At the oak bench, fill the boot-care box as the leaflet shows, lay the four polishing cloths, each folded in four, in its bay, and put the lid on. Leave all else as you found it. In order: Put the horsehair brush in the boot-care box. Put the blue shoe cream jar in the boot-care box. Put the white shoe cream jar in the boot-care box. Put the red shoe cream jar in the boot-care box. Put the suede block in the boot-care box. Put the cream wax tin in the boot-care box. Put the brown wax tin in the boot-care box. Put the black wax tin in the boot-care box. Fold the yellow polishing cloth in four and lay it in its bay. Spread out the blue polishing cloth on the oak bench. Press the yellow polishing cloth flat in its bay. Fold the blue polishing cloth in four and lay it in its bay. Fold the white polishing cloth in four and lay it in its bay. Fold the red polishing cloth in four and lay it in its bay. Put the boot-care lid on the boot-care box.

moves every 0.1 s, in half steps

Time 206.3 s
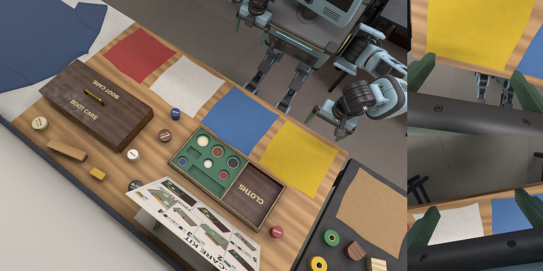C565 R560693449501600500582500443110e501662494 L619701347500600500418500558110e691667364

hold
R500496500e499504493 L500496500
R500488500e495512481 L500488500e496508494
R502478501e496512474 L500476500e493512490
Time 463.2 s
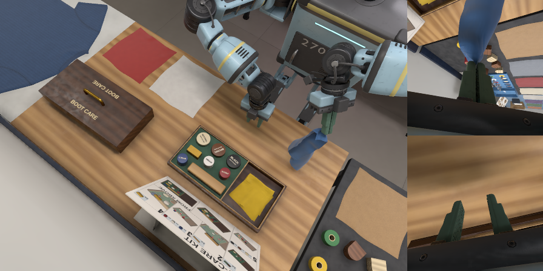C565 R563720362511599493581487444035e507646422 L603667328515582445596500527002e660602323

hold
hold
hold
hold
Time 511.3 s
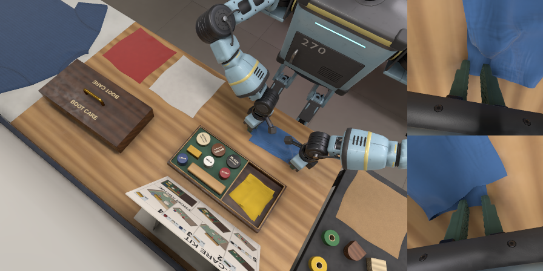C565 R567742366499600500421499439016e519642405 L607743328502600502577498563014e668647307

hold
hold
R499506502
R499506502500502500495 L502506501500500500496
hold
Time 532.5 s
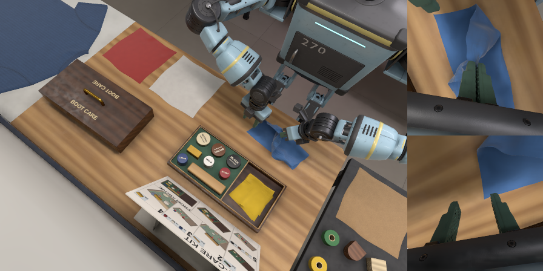C565 R562730369502600498564498423045e510644416 L593726354474592530594517528002e674648306

R513504486503498503500 L515494500504484502500
R505502493 L506498501502492501500
R501500498500500500500
R500500500
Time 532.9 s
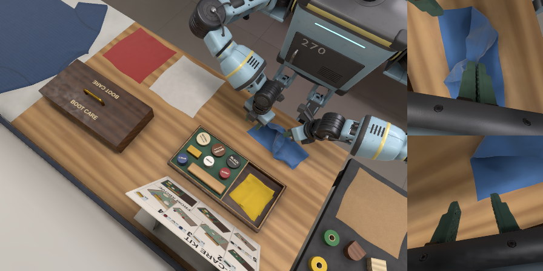C565 R564731366500600500565500424045e512643413 L596724354470591530591518538002e678648306

L500500500
R501500498
R503508493500498500500
R508516486500496500500
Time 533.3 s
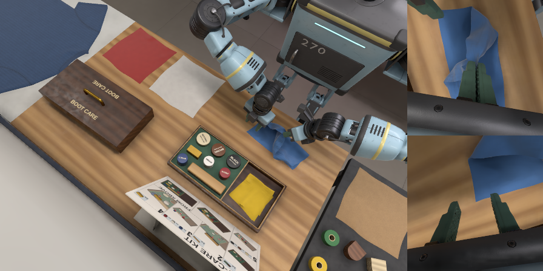C565 R565732365500600500566500425045e513644412 L596724354470591530591517538002e678648306

R513522480500496500500
R516528474500494500500
R515534476500494500500
R512536483
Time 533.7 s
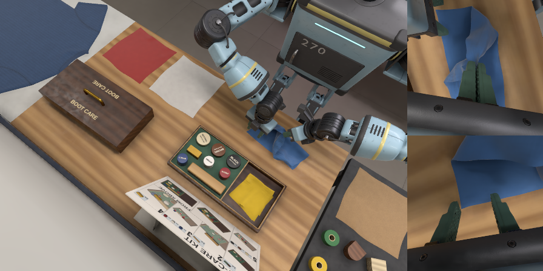C565 R568738360500600500569500427045e517648407 L596724354470591530591517538002e678648306

R507530490
R504522495
R501512498
hold
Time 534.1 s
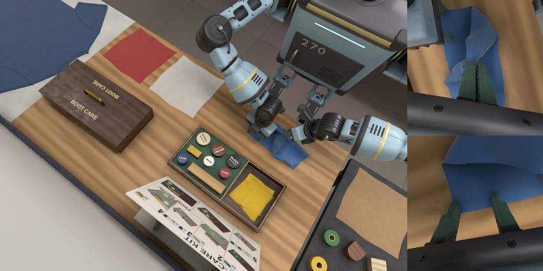C565 R569742359500600500569500427045e518652405 L596724354470591530591518538002e678648306

R500502500
hold
hold
R500504500
R500506500
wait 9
R500506500500500500496
hold
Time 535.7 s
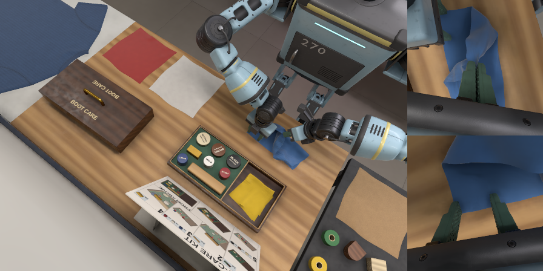C565 R569742359500600500569500427041e519652405 L596724354470591530591517538002e678648306

hold
hold
R500504500500500500494
hold
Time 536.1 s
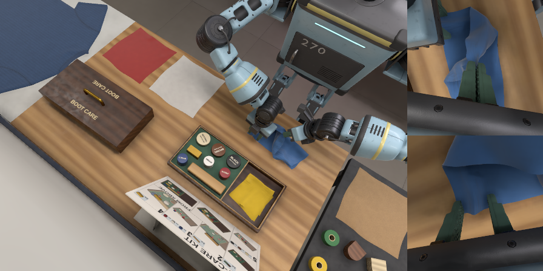C565 R569742359500600500569500427035e519652405 L596724354470591530591517538002e678648306

R499506502
hold
R499506502500500500496
hold
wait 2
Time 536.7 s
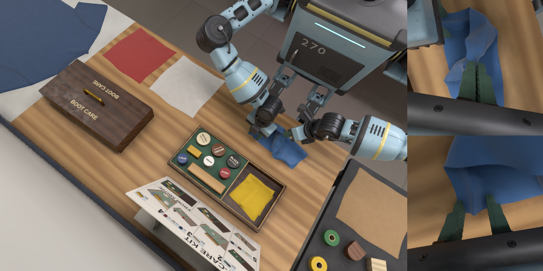C565 R569742359499600500569500427032e519652405 L596724354470591530591517538002e678648306

R500506500501500498494
hold
R499506502500500500500
hold
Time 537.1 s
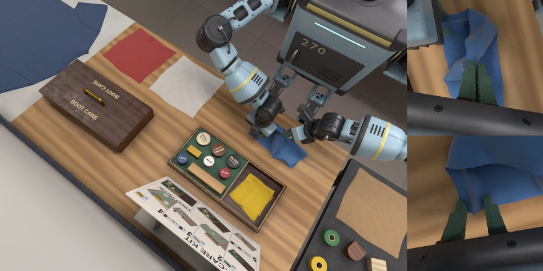C565 R569742359500600500569500427026e518652405 L596724354470591530591517538002e678648306

R500506500500500500495
hold
hold
hold
R499506502500500500495
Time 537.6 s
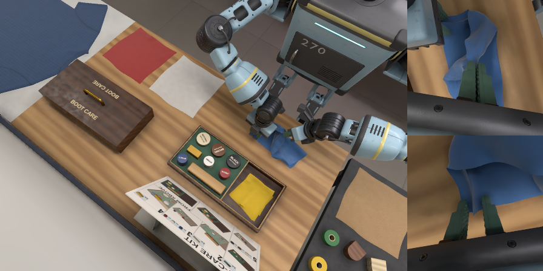C565 R569742359500600500569500427021e519652405 L596724354470591530591517538002e678648306

hold
hold
hold
R499506502502500501495
hold
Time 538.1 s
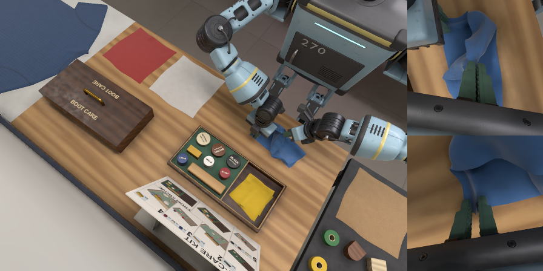C565 R569742359499600500569501427011e519652405 L596724354470591530591517538002e678648306

hold
hold
R500506500501500498494
R500506500501500498494
R499506502500500500500
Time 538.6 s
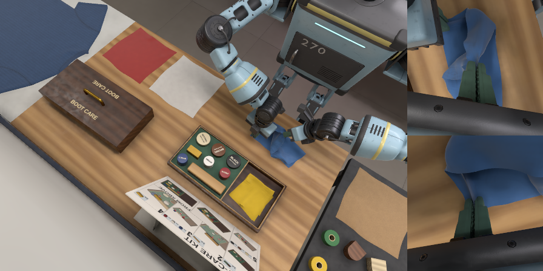C565 R569742359500600500569500427002e519652405 L596724354470591530591517538002e678648306

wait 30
R499508502
hold
R499506502
hold
hold
hold
hold
hold
hold
hold
hold
hold
hold
hold
hold
hold
hold
hold
hold
hold
hold
R499494502500508500500 L504494495499496497500
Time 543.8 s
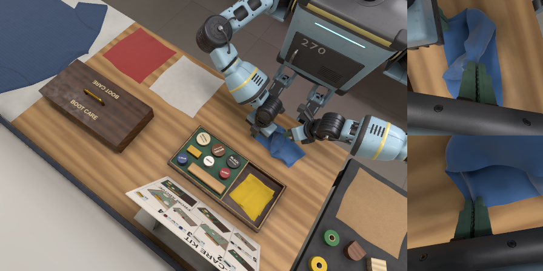C565 R569742359500600500568500427002e518652405 L596724354470591530591517538002e678648306

R497480501500516500500 L509486489496490494500
R497462501500524500500 L514478482495486491500
R497452503500530500500 L518474479496484489500e508468501
R497452501500530500500 L518474479497484488500
